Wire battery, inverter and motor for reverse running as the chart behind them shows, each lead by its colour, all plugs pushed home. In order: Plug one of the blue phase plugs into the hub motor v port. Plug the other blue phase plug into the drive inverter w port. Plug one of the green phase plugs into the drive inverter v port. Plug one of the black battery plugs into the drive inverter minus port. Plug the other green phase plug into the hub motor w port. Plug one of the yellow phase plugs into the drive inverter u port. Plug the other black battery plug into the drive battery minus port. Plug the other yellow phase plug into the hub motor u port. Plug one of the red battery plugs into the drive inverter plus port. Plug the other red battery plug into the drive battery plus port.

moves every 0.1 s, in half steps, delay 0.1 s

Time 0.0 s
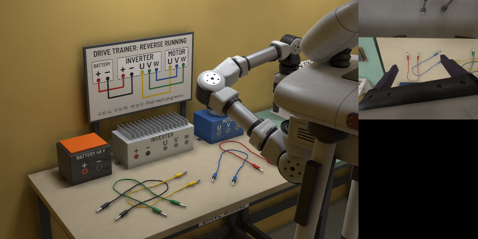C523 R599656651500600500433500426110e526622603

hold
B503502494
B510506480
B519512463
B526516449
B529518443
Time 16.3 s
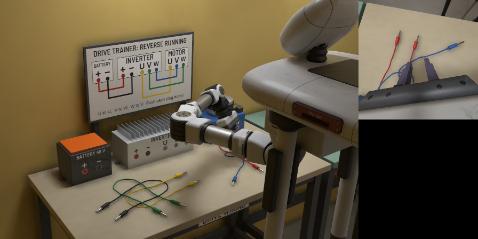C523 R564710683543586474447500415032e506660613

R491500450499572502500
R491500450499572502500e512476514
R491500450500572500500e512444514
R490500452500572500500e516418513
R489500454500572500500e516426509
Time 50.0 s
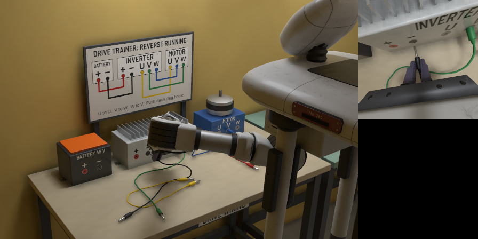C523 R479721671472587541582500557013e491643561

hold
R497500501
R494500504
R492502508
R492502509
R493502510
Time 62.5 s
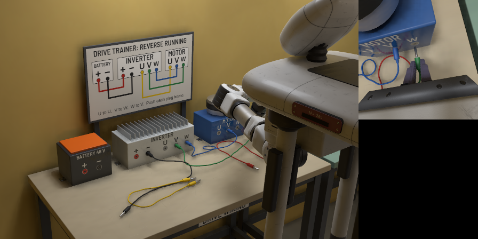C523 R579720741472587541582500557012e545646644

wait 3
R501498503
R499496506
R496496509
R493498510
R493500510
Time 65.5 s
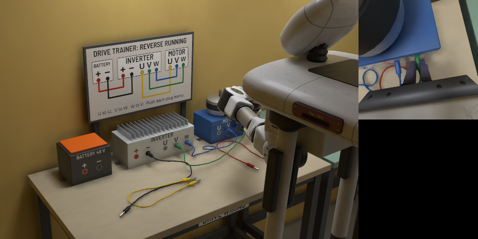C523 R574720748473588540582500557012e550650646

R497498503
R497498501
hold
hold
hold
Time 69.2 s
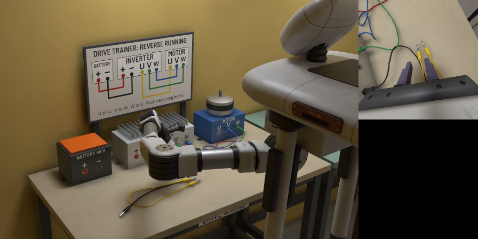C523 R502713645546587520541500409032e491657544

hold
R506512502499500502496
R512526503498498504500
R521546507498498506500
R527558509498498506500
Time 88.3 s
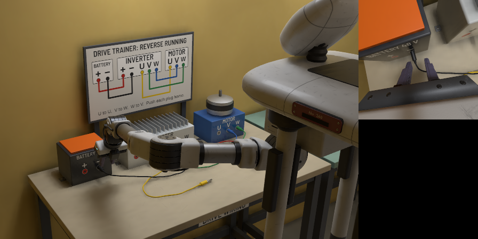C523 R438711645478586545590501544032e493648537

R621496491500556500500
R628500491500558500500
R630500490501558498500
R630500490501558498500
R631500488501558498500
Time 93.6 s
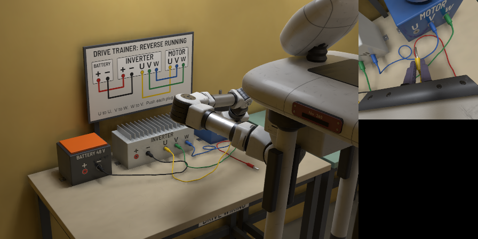C523 R556709712481587546592500538012e509644616

R500544552499476502500
R493542536499486502500
R489532521
R492522509
hold
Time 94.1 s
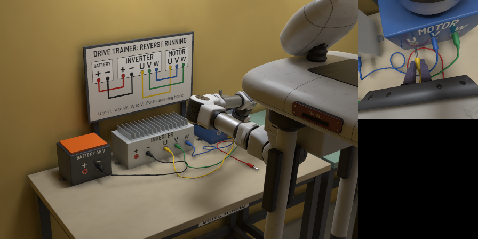C523 R557718725472587541583500556012e520651629

hold
R500500500
hold
hold
hold
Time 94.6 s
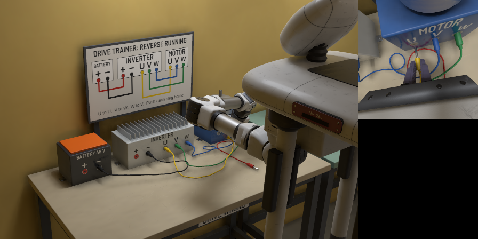C523 R556720725472587541583500556012e520652629

hold
R497502503502498501500
R492502508504498502500
R492502509
R493500510
R493500510
R494500508
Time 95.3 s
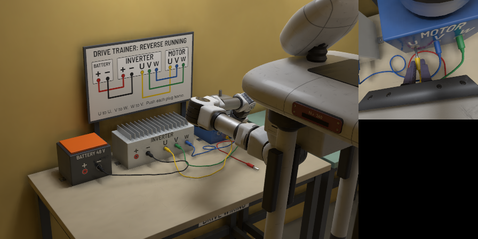C523 R555720727471586542582500557012e520653629

R494500508
R493500510
R493500510
R493500510
R491500511
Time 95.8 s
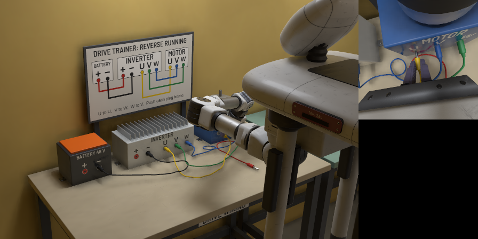C523 R553720729471586542582500557012e521653630

R490500513
R491500511
R490500513
R488500517
R486502518
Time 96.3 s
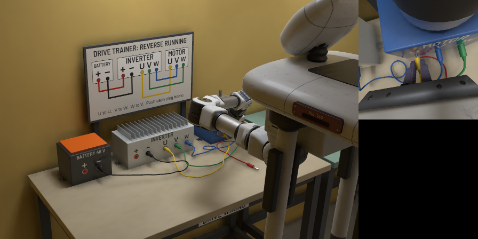C523 R552720731472587541582500557012e522654631

R485502520
R486500518
R487500514
hold
hold
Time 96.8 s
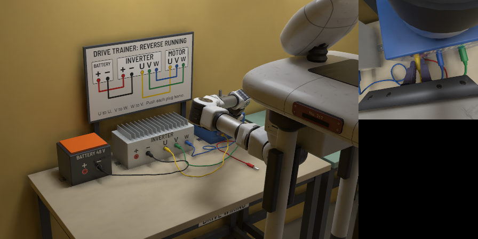C523 R551720733472587541582500557012e523654631

R493500506503500503520
R497500501
hold
hold
hold
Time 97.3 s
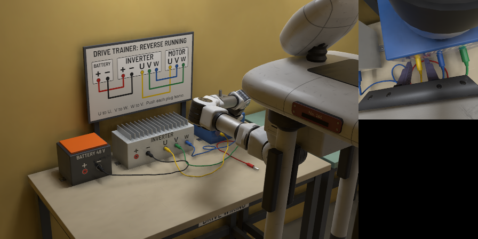C523 R550720733471586542582500557032e523654631

hold
hold
R505486493
R511470485
R514460478500506500500
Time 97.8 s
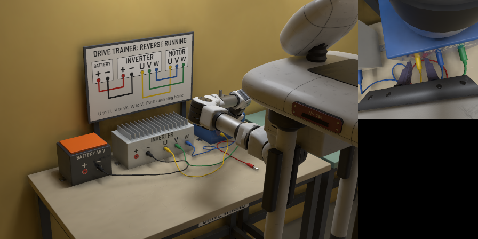C523 R551717732471586542582500557032e522652630

R515460474500516500500
R515470474501532498500
R515484474501548498500
R516494472500558500500
R517498470498566499500
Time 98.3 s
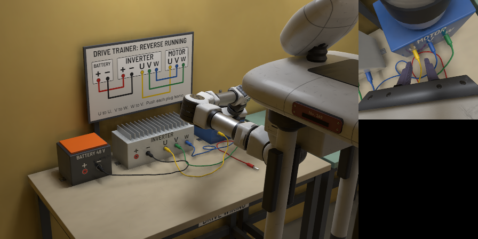C523 R556710725486586550597500526032e513648621

R518498468498568499500
R518498468500568500500
R519500467501568498500
R517502466499568497500
R517500466498570499500
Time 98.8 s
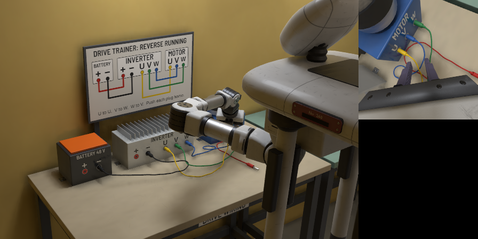C523 R560710717516586549595500470032e505651612

R517500466500570500500
R517500466500568500500
R515502465500568500500
R513502464499570502500
R513500464500570500500
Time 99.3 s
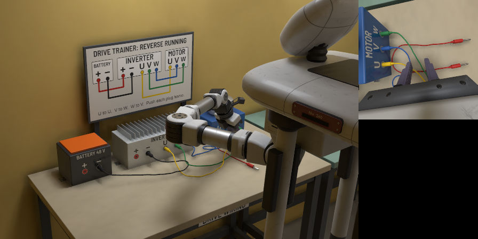C523 R564710707541586530559500419032e502659607

R516500463500570500500
R514500462499568502500
R514502462499568502500
R511502463500568500500
R511502463500570500500
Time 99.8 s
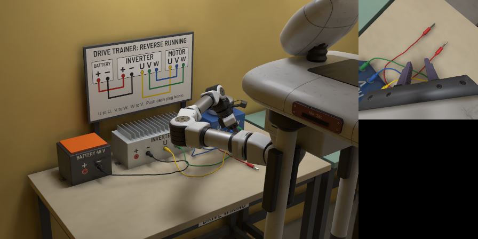C523 R569710697550586496492500400032e507664614

R511500463499570502500
R509502463499568502500
R508506466500566500500
R505512472500560500500
R505516478499550502500
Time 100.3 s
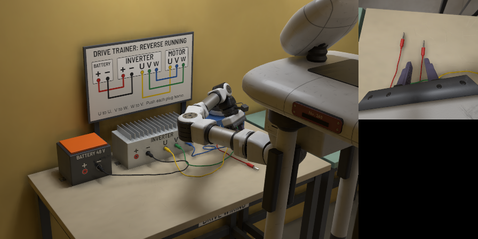C523 R571712687539587468436501423032e514664622

R503514484499534502500
R502508490500520500500
R502504496500510500500
hold
hold
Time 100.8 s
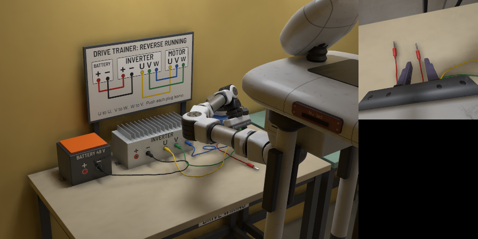C523 R572714685532587461423500437032e516665625

hold
R504514495
R510530487
R518550479
R521562476
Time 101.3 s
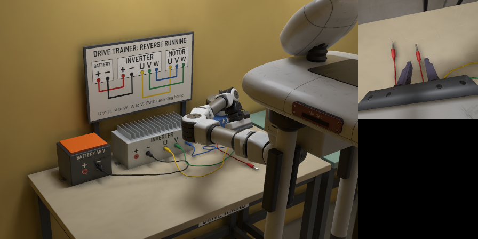C523 R574720683532587461423500436032e515668624

R520560478
R515548485500498500500
R508532491
R505518493
R502508496
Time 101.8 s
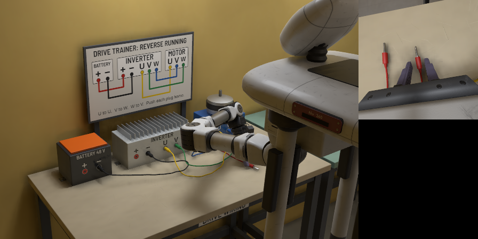C523 R577731679532587462423499436032e515674622

hold
hold
R500500500500500500468
hold
hold
hold
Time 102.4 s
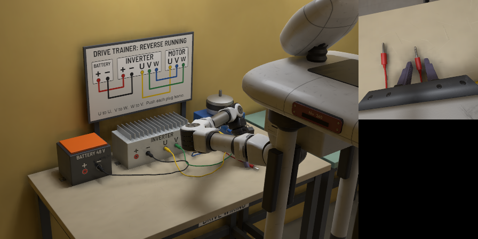C523 R577732679532587462423499436017e515674622

hold
hold
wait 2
R500482500
R497462501500498500500
R486436498500488500500
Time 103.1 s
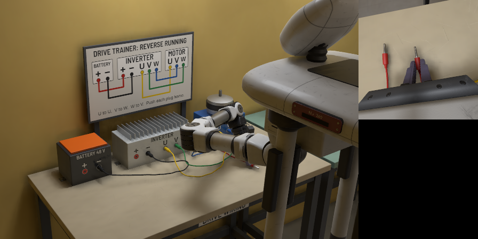C523 R577728679532587462424500435012e515672622

R472418495500474500500
R456416492501458498500
R439426489501444498500
R427446488498436499500
R420464488498432499500
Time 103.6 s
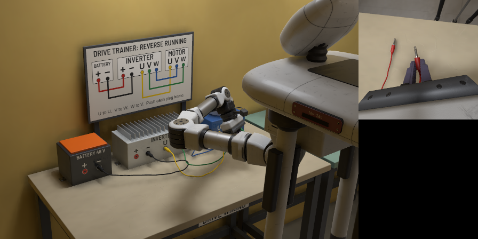C523 R566709677543587476451500413012e505665611

R417482486500430500500
R415494485500430500500
R417498486500432500500
R416500488500432500500
R414500487500432500500
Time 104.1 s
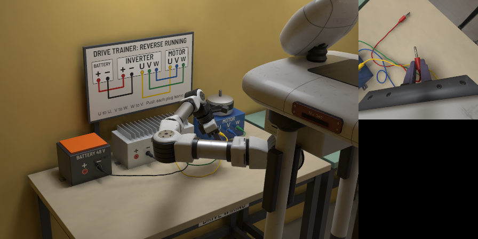C523 R544706673549587507514500401012e493664584

R414500487500432500500
R412500486500432500500
R413500485500432500500
R413500485500430500500
R410500486500430500500
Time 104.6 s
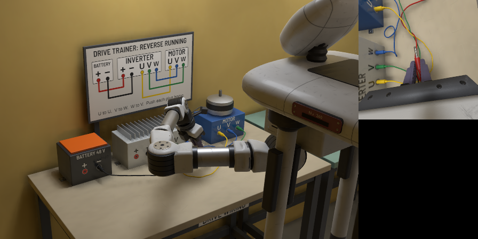C523 R520706668536587535570500429012e490662560

R411500484500432500500
R411498484500432500500
R411500484500430500500
R409500483499430502500
R409500483499432502500
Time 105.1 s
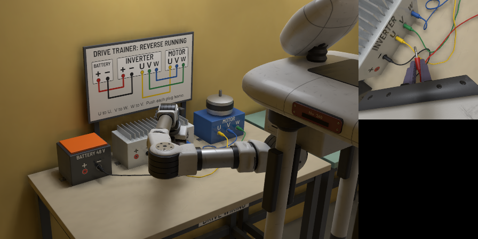C523 R496706664508587549599499486012e491656545

R412502482500432500500
R417506486500432500500
R423516491500438500500
R436532501500450500500
R449546513500462500500
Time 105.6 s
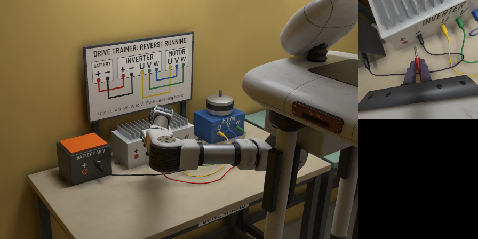C523 R472710660477587544588499548012e492650544

R465552522499478502500
R477550523499492502500
R488536517
R493522510
hold
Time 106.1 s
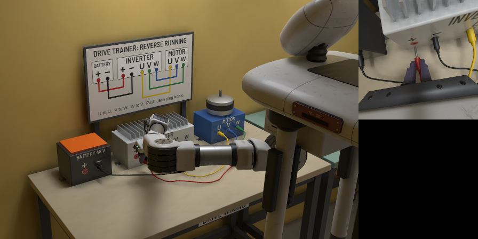C523 R466720664472587541583500556012e490655550

hold
hold
R499500502
R496502505
R494504508
R494502508
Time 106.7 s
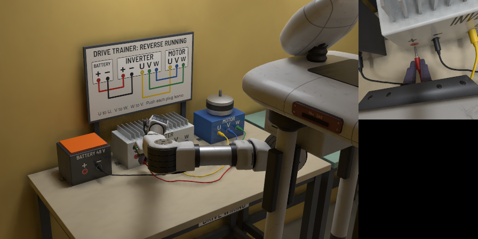C523 R465721665472587541583500556012e490657552

R494500508
R493498510
R493500510
R493500510
R493500510
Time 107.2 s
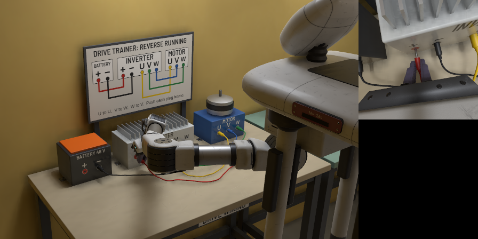C523 R464721668472587541583500556012e490657555

R493500510
R493500512
R490500513
R490500513
R490500513
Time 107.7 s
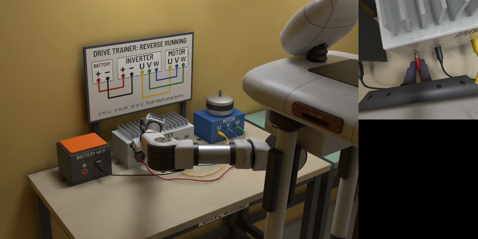C523 R463721670473587541583500556012e490657557

R489500515
R488500517
R485502520
R488502517
R489502515
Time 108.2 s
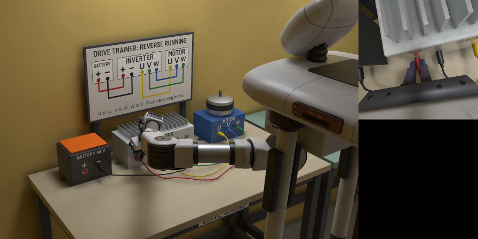C523 R461721672473587541583500556012e490657560

hold
hold
R495502507504498502520
R497502501
hold
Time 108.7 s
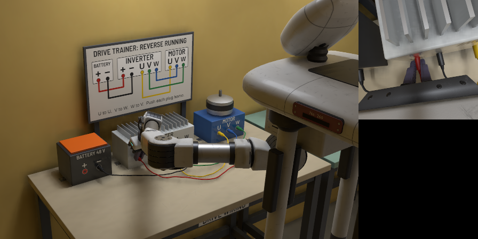C523 R461721673473587541582500557013e490657560

hold
hold
hold
hold
hold
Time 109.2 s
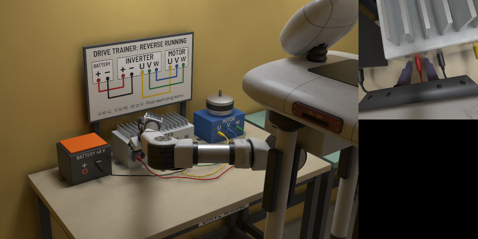C523 R460721673472587541582500557032e490658559

R505482493
R513466486500502500500
R525454482500506500500
R541456485500512500500
R568466499500526500500
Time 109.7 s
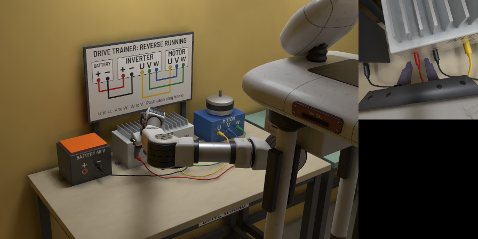C523 R466713670474586543585500553032e490653555

R591482511500536500500
R613492520500544500500
R625496523500548500500
R631500525498548499500
R632500526498548499500
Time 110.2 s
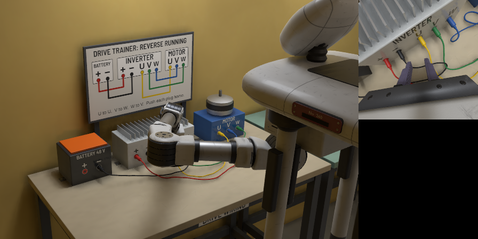C523 R496710675492587549599500516032e490652556

R631500523501550498500
R631500523501550498500
R630500523500548500500
R631500523500548500500
R631500523501550498500
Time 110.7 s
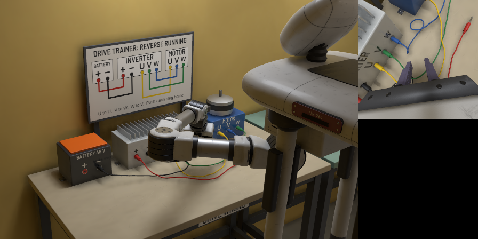C523 R528710681512587548597501475032e490653566

R630500523501550498500
R625502523500548500500
R620504521500546500500
R602510515500542500500
R580514512500536500500
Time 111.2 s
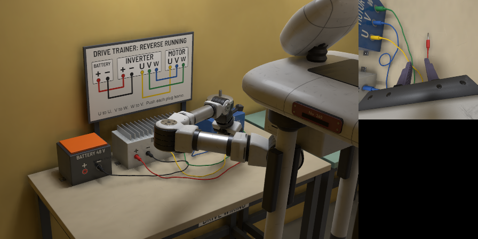C523 R564711688533587537574500433032e494657591

R553514508501526498500
R533510505501516498500
R514504502
R504500500500502500500
R500500500
